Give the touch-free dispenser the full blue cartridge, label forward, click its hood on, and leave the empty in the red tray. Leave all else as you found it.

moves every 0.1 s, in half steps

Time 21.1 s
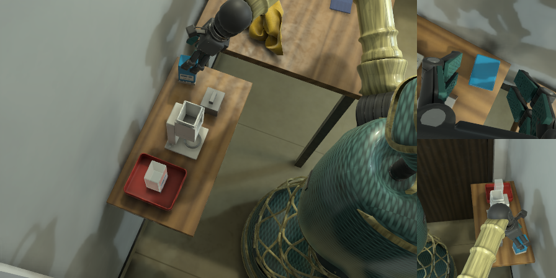C567 R503767431455589506515500599080e622713502

R483520497500502500484
R486528498
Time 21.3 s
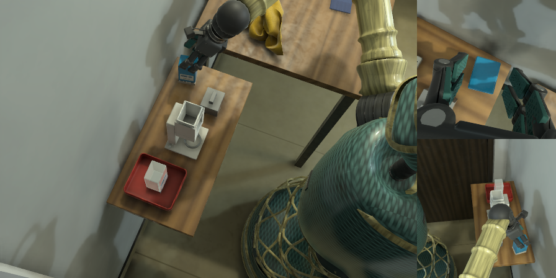C567 R501769431455589507516500599065e620713502

R496528500
R500520500
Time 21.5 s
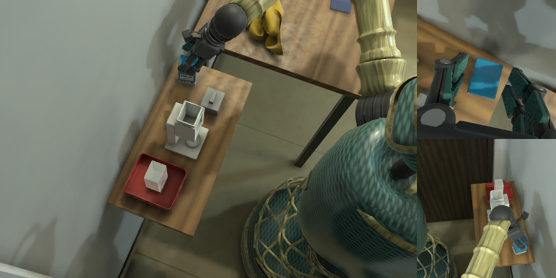C567 R500773431455589507516500599064e619714502

R499510498
R501504497
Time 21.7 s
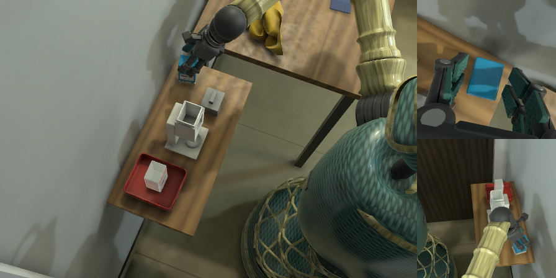C567 R500774431455589507516500599064e618714502

hold
R500500500
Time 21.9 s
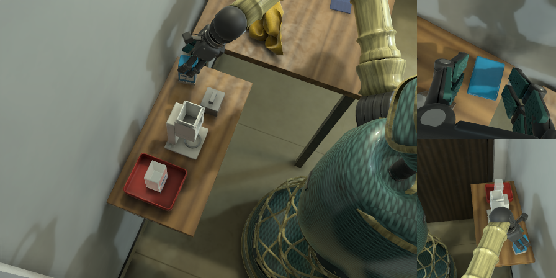C567 R500774431455589507516500599064e619714503

hold
R499500498500500500464
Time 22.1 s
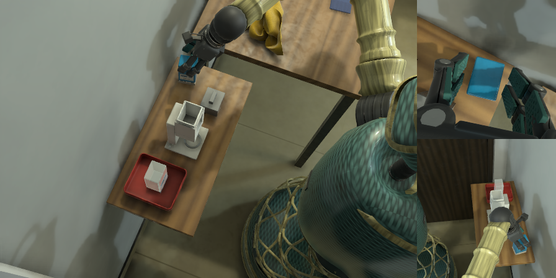C567 R500774431455589507516500599064e618714503

hold
hold
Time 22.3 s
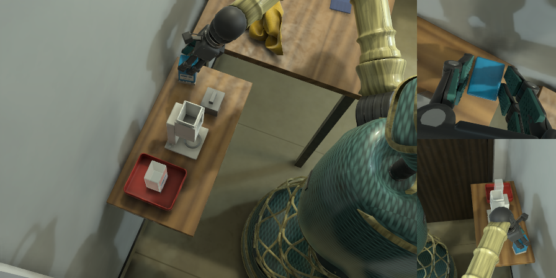C567 R500774431455589507516500599050e618714502

hold
hold
hold
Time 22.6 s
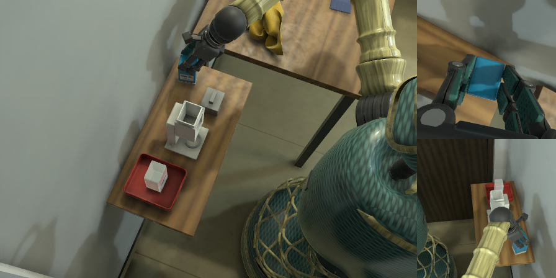C567 R500774430455589507516500599043e618714503

R500480500
R501458497500498500500
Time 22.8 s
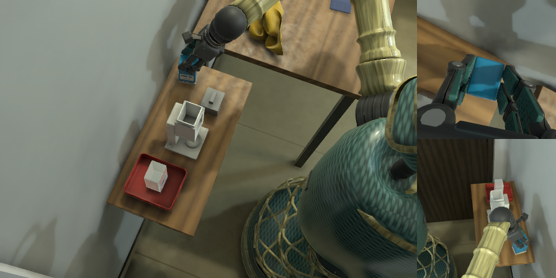C567 R500774431455589507516500599043e619714502

R503436485500488500500
R506422472501476502500
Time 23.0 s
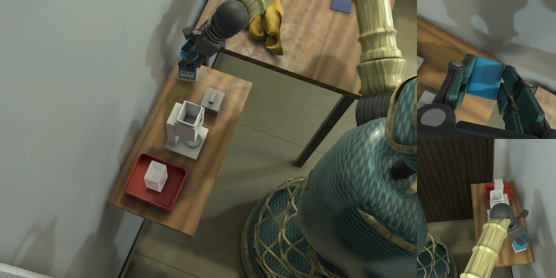C567 R500767429455589505512501599043e620712502

R507420461503456501500e509494500
R509424453502438499500
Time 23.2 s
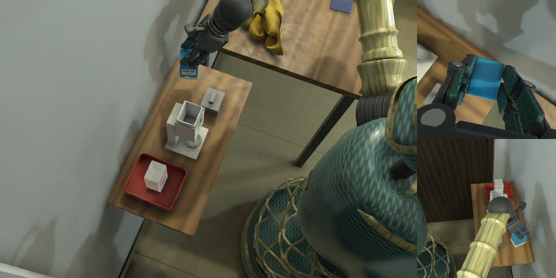C567 R501760427454589501502500600043e621710501

R511430447499428498500
R511430443498426501500
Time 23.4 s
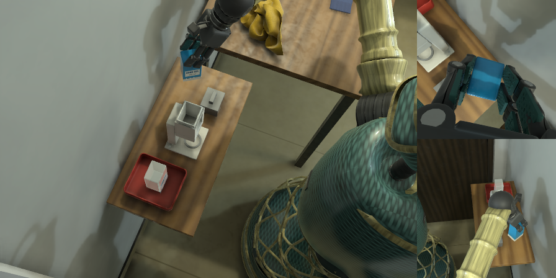C567 R502750420457589487470500595043e621710501

R512430440500426500500
R514434439500426500500
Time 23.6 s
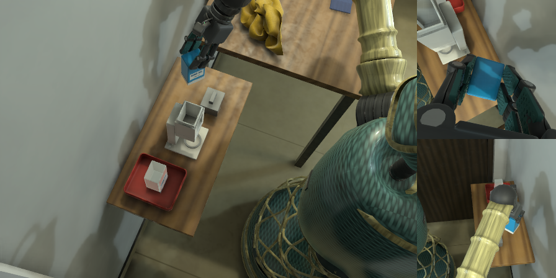C567 R504744415460589478451500587043e619710501

R513436437500426500500
R512436440500428500500e445492485
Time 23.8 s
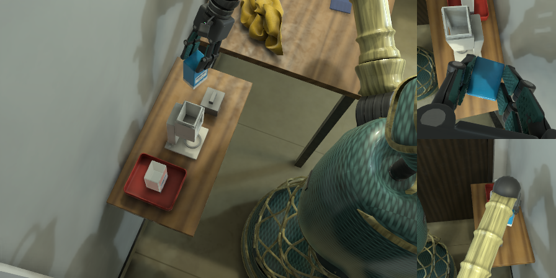C567 R505737408468589468429500571043e614708500

R512438440500440500500e444490483
R510444445498456501500
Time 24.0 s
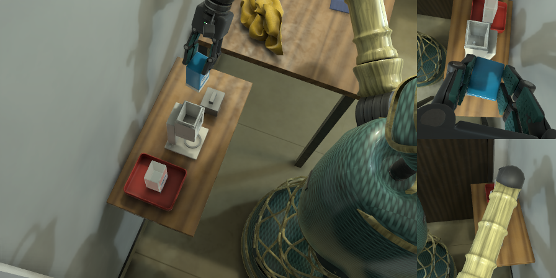C567 R507729400479589460411500546043e608707498

R508458458498474501500
R506472472499488498500
